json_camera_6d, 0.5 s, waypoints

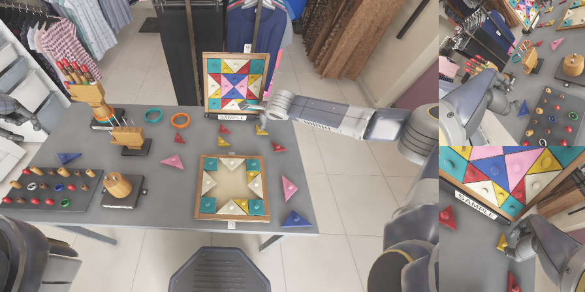R 167 -88 754, 0 57 82, 11 -81 57, 14, tips 15 26 124, 15 68 125, 7 43 74, -10 40 66, -22 39 60. L -514 -38 508, 0 58 82, -60 65 -46, 14, tips 15 -27 124, 15 -68 125, 7 -44 74, -10 -40 66, -21 -39 59. Base. Head 2 55. Camera 616, 0 -57 -82
{"right": {"position": [0.167, -0.088, 0.754], "rotation": [-0.994, -0.090, 0.067, 0.112, -0.814, 0.570], "gripper": 0.014, "thumb": [0.015, 0.026, 0.124], "index": [0.015, 0.068, 0.125], "middle": [0.007, 0.043, 0.074], "ring": [-0.010, 0.040, 0.066], "little": [-0.022, 0.039, 0.060]}, "left": {"position": [-0.514, -0.038, 0.508], "rotation": [0.798, 0.491, -0.351, -0.603, 0.652, -0.459], "gripper": 0.014, "thumb": [0.015, -0.027, 0.124], "index": [0.015, -0.068, 0.125], "middle": [0.007, -0.044, 0.074], "ring": [-0.010, -0.040, 0.066], "little": [-0.021, -0.039, 0.059]}, "base": [0.000, 0.000, 0.000], "head": [0.033, 0.957]}

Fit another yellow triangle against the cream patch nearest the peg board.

{"right": {"position": [0.168, -0.076, 0.770], "rotation": [-0.994, -0.089, 0.067, 0.111, -0.815, 0.568], "gripper": 0.014, "thumb": [0.015, 0.027, 0.124], "index": [0.015, 0.068, 0.125], "middle": [0.006, 0.043, 0.074], "ring": [-0.010, 0.041, 0.066], "little": [-0.021, 0.039, 0.060]}, "left": {"position": [-0.514, -0.037, 0.508], "rotation": [0.798, 0.491, -0.351, -0.603, 0.652, -0.459], "gripper": 0.014, "thumb": [0.015, -0.026, 0.124], "index": [0.015, -0.068, 0.125], "middle": [0.007, -0.044, 0.074], "ring": [-0.010, -0.040, 0.066], "little": [-0.021, -0.039, 0.059]}, "base": [0.000, 0.000, 0.000], "head": [0.032, 0.957]}
